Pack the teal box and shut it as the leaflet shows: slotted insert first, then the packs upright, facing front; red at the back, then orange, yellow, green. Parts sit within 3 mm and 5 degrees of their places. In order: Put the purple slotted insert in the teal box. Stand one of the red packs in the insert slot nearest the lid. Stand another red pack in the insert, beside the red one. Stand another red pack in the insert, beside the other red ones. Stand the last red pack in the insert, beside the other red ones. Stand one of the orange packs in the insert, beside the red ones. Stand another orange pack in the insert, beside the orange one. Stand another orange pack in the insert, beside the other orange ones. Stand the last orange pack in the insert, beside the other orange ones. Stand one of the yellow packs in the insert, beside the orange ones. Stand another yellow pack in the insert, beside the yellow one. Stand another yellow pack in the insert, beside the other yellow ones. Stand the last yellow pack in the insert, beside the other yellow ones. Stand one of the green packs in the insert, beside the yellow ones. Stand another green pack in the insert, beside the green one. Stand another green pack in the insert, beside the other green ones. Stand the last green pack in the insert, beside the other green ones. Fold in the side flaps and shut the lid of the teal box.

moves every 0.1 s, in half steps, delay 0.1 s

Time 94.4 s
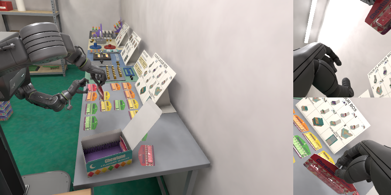C529 R451600451510599504587490548000t513535604i520545605m504544604r492534548l482534543e433532367 L424620492570523568482597485018t514482590i514439591m506464562r492466555l481467549e322637493

R558528378500506500500e477532381 L498532586464450532500
R558528378500506500500r500501499l500501499e469534386 L494536588460456534500
R558528378500506500500e460534389 L488538591456464533500l500500501
R560528378500506500500e456546392 L481538594450472533500
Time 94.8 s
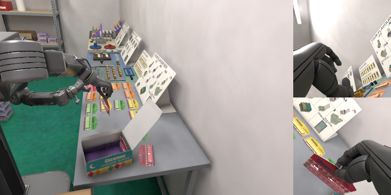C529 R461605432510599504588490546000t513535604i520545605m504544604r492535548l482535543e430537350 L423627507545547576472588461018t514482590i514439591m506464562r492466555l482467549e323638484

R562530380500506500500e454554404 L477536600448486532500
R564530382500506500500e453560414 L472532604446500530500
R565530391e457554433 L470524603448516528500
R563528403500504500500e467542454 L466516601450528529500
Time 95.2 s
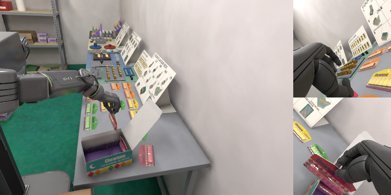C529 R474612407509599504590490543000t513535604i520545605m504544604r492535547l482535543e419549329 L418635527527579555458561433018t514482590i514439591m506464562r492466555l482467550e323638484

R554522432 L467508597454538529500
R541516458 L465502593461546528500
R524508483 L466498589467550528500e447428663
L464496585469554529500e443406663
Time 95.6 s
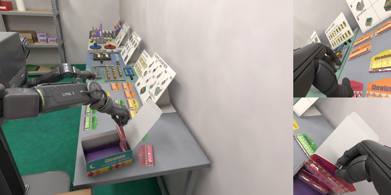C529 R482615398509600505590490542000t513535604i520545605m504544604r492535547l482535543e417552326 L412637541523593529435537434018t514482590i514439591m506464562r492466555l482467550e319635501

R500498500 L462498582472554531500
L462504582475554529500
L465518577479552530500
L470532567483548526500
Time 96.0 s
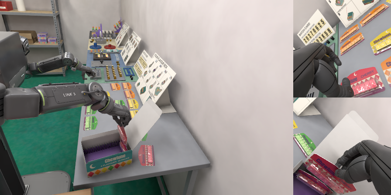C529 R483615398509599504590490542000t513535604i520545605m504544604r492535547l482535543e417552326 L405639557508600506409510459018t514482590i514439591m506464562r492466555l482467550e308613531

L479542546488532517500
L487544525493518509500
L493530507
L496514500
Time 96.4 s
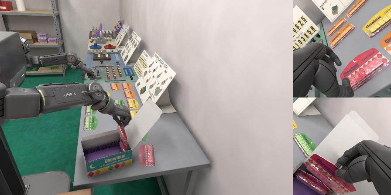C529 R483615398509600504590490542000t513535604i520545605m504544604r492535547l482535543e417552326 L402646564500600500404500474018t514482590i514439591m506464562r492466555l482467550e308607537

hold
Rt500511496i498493497m500495498r500501499
hold
hold
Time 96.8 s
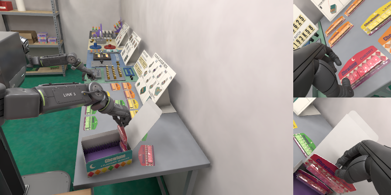C529 R483615398509599504590490542000t512535604i520545605m505545605r492536547l482535542e417552326 L402647563500600500403500474018t514482590i514439591m506464562r492466555l482467550e308607536

hold
hold
L498498498
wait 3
R496510502494502497500 L500512500500498500500
R494520503491502495500 L500524502
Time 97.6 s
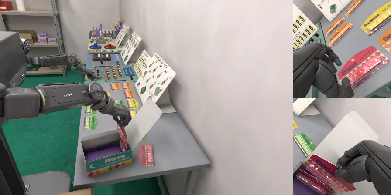C529 R483615398509599504590490542000t512535604i519544605m505545605r492536547l482535542e417552326 L402647563500600500404500474018t514482590i514439591m506464562r492466555l482467550e308607536

R493524505491500493500 L500534504500496500500
R495522506493500493500 L500538504
R496528504494500495500 L500536502
R496538502 L498534502
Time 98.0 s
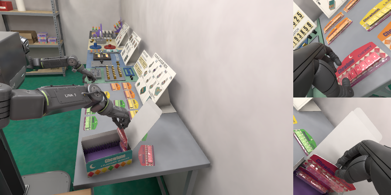C529 R482619398513599499590489542000t512535604i519544605m505545605r492536547l482535542e419553327 L402652564500600500404500472018t514482590i514439591m506464562r492466555l482467550e309609535

R498544500 L498528500
R498544498 L498522500
R498536498 L498514498
R498526498 L498510498
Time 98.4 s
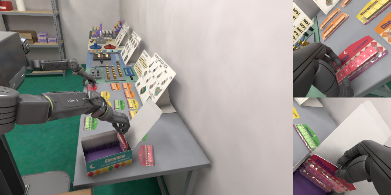C529 R482627399513599497590489542000t512535604i519544605m505545605r492536547l482535542e421557329 L402658564500600500404500472018t514482590i514439591m506464562r492466555l482467550e309611534

R498514500
hold
hold
L498502500
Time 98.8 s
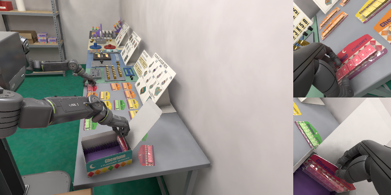C529 R482630399513599498590489542000t512535604i519544605m505545605r492536547l482535542e421558329 L402659564500600500404500472018t514482590i514440591m506464562r492466555l482467550e310611534

hold
R498500500 Lt500497500i500502501
R498504500498502500500 Lt501495500i501504501
R498510500498504500500
R498516500 Li500504501
R498522500 Lt500502500i500504500
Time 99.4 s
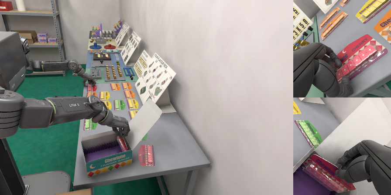C529 R482631399513599497591489541000t512535604i519544605m505545605r492536547l482535542e422559330 L402659564500600500404500472013t514478590i515443591m506464562r492466555l482467550e310611534

R498526500e509508511 Lt499503500i500504501
R500524500 Li500504501
R500516500 Li501504501
R498506500 Lt500501500i500504500
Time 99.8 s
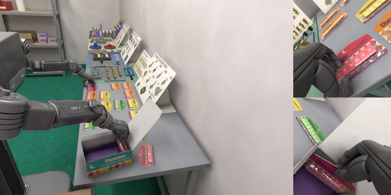C529 R482636399513599496591489540000t512535604i519544605m505545605r492536547l482535542e423560331 L402659564500600500404500472012t514480590i515447591m506464562r492466555l482467550e310612534

Lt500497499i500501499l500500499
Lt501493498i501503498m500500498r500500498l500500498
Lt501491498i501506497m500500497l501500498
Rt501509497i499496499m500495498 L498498500r500500498l501500498
